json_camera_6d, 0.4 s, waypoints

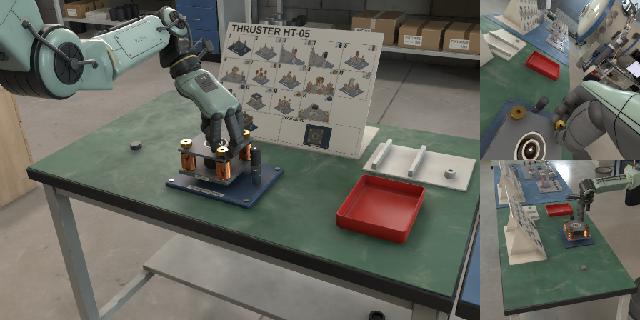R -35 -28 1020, 6 87 48, 70 31 -65, 13, tips 13 40 148, 31 67 149, 10 78 151, -13 52 68. Base. Camera 565, -5 -88 -47
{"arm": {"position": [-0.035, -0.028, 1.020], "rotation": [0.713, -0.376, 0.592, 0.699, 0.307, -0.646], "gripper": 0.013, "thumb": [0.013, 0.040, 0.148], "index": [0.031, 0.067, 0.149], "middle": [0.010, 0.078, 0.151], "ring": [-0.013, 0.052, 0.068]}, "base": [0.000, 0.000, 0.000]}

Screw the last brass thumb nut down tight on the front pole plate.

{"arm": {"position": [-0.036, -0.025, 1.017], "rotation": [0.947, -0.195, 0.255, 0.316, 0.434, -0.844], "gripper": 0.000, "thumb": [0.023, 0.066, 0.138], "index": [0.029, 0.057, 0.145], "middle": [0.007, 0.060, 0.143], "ring": [-0.013, 0.052, 0.068]}, "base": [0.000, 0.000, 0.000]}
